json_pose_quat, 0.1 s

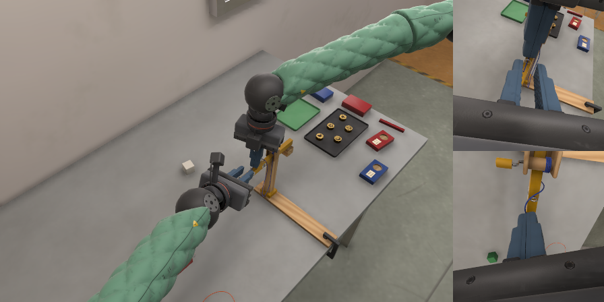R 691 -124 206, -2 10 -99, -96 -27 -1, 0. L 683 -70 215, 14 -90 -41, -99 -16 1, 16. Camera 338 392 939, 44 -50 -74, -76 -66 0
{"right": {"position": [0.691, -0.124, 0.206], "rotation": [0.033, -0.795, 0.604, 0.039], "gripper": 0.000}, "left": {"position": [0.683, -0.070, 0.215], "rotation": [0.354, 0.639, -0.545, 0.411], "gripper": 0.016}}

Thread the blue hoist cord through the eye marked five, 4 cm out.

{"right": {"position": [0.691, -0.123, 0.206], "rotation": [0.034, -0.795, 0.604, 0.040]}, "left": {"position": [0.684, -0.070, 0.215], "rotation": [0.357, 0.636, -0.546, 0.412]}}
